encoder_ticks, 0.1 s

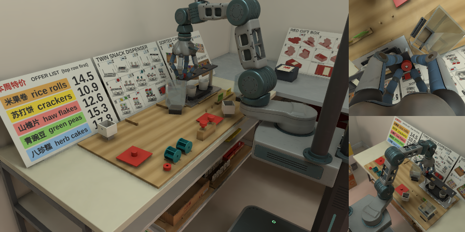R joints -18 26 14 92 0 73 -27, 599 -3 170, 0 0 -100, 94 33 0, 36, tips 0 -28 157, 28 0 158, 0 28 157, -28 0 158. Torso joints 582. Base. Camera -133 1082 607, 52 -72 -45, -81 -59 2
1847,2341,2211,3098,2044,2882,1737,36,0,-28,157,28,0,158,0,28,157,-28,0,158,582,0,0,2048

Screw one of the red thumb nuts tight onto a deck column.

1894,2277,2198,3115,2044,2878,1420,37,0,-27,157,28,0,158,0,27,157,-28,0,158,582,0,0,2048
